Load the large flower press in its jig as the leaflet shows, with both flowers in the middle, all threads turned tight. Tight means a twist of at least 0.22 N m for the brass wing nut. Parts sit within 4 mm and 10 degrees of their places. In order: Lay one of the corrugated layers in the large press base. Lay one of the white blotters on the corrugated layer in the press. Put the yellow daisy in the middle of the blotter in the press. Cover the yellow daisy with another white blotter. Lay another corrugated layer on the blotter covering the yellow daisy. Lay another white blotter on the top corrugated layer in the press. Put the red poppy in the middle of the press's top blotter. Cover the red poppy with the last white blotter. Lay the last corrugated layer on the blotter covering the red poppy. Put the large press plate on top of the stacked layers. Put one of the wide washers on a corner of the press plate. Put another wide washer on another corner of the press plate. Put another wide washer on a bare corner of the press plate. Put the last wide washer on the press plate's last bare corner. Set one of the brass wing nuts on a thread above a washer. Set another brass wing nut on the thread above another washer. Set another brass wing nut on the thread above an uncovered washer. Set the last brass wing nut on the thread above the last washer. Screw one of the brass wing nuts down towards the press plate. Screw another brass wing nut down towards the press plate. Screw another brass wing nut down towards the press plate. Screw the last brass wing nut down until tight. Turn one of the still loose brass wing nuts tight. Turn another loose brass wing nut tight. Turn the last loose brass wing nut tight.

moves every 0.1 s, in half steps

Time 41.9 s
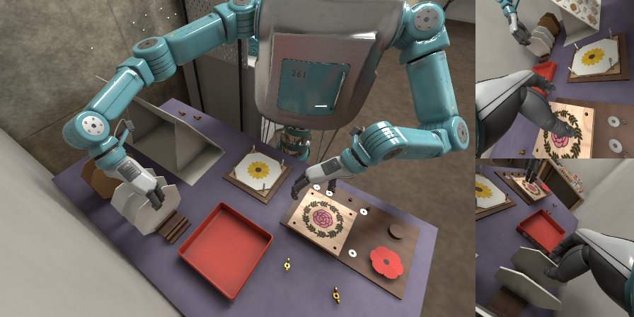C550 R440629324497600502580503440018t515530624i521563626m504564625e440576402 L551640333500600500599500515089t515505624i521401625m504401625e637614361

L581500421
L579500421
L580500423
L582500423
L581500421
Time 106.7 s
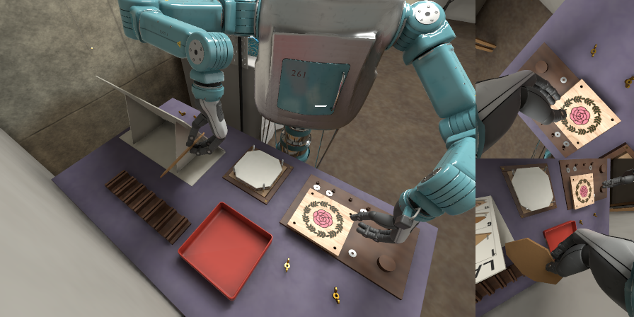C550 R472603347429569489568565466000t515539625i521555626m505554626e438551407 L573640310442568544445427541024t515473625i521434625m504434625e637600352

R606520535507514502500e548486436
R604520535507514502500e558484435
R604520535505514503500e567488434
R604520535505514503500e575494433
R604520535507514502500e584500435
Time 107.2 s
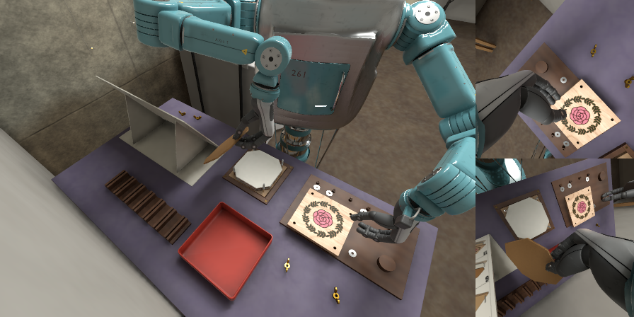C550 R500608357426567502561569461000t515539625i521555626m505554626e455548389 L573640310442568544445427541024t515473625i521434625m504434625e637600352

R601526532507514502500e586506440
R594536530507512502500e584516447
R571546525504510501500e565522462
R538552513
R512542504
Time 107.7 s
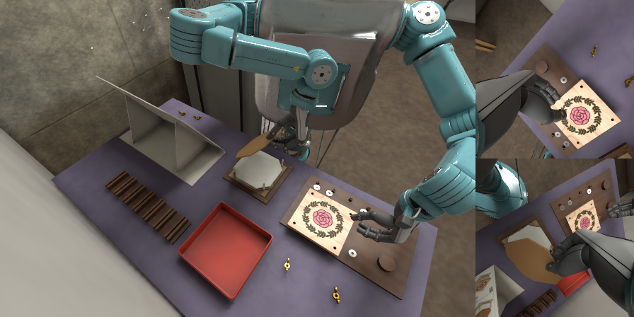C550 R521618364425565513556572458000t515539625i521555626m505554626e474552377 L573640310441568544445427541024t515473625i521434625m504434625e637600352

hold
R500504500
R500500500500500500500
R500500500
hold
hold
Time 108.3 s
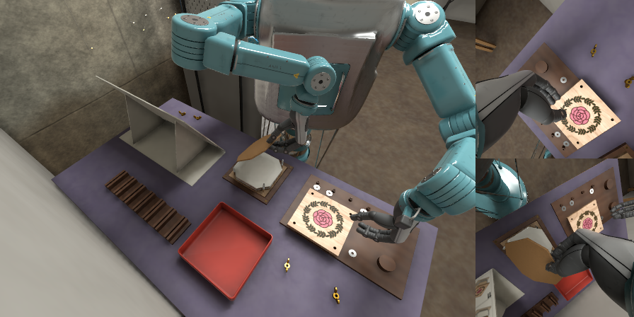C550 R521621364426566513556572459000t515539625i521555626m505554626e474554376 L573640310442568544445427541024t515473625i521434625m504434625e637600352

R499524503500494500500
R497548505500488500500
R497556505500488500500
R501552502500492500500
R511548494
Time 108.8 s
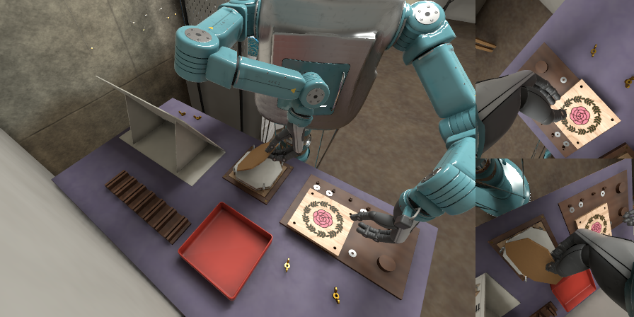C550 R521633365425565507559572463000t515539625i521555626m505554626e474560375 L573640310442568544445427541024t515473625i521434625m504434625e637600352

R520544485
R522542482
R518540486
R510538492
R505536496e511516496
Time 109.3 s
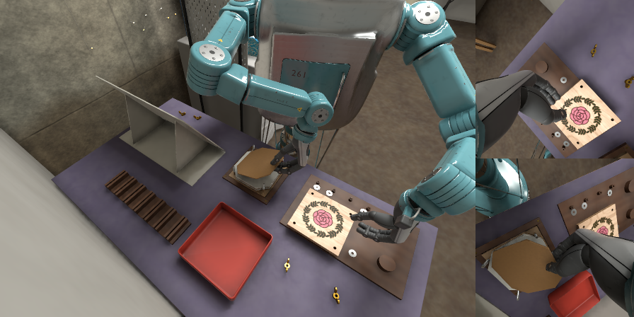C550 R525644361425565507559572463000t515540624i521554626m504556626e480568373 L573640310442568544445427541024t515473625i521434625m504434625e637600352

R502534499
R502532499t501507497i500495498m500495497
R502532499
R502530499
R502520499
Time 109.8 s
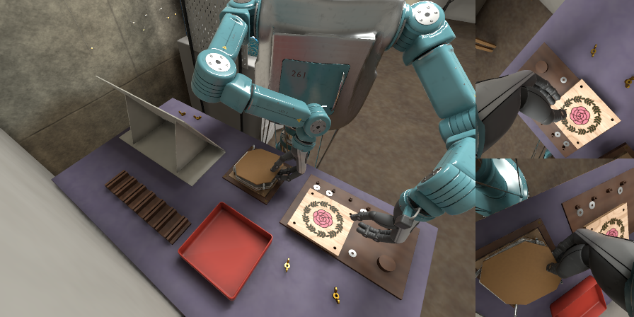C550 R526651361425565507559572463001t514539624i521555625m504557627e483573373 L573640310442568544445427541024t515473625i521434625m504434625e637600352

Rt503507498m500493497
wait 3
Lt500501500i500498501
Lt499509501i499488502m500507496
Lt499523502i497475502m501521476
Rt504507498 Lt500533500i495470499m502522460
